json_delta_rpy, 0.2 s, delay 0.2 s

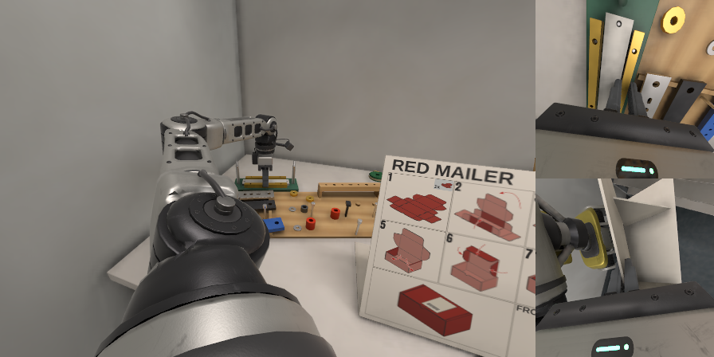R 242 -111 174, -46 35 -81, 87 0 -50, 3. L 238 700 40, 0 0 -100, -29 -96 0, 13. Base. Head 74 29. Camera 66 87 405, 25 84 -48, 96 -28 0

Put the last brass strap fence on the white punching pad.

{"right": {"grip": 0.00}, "left": {"grip": 0.22}}
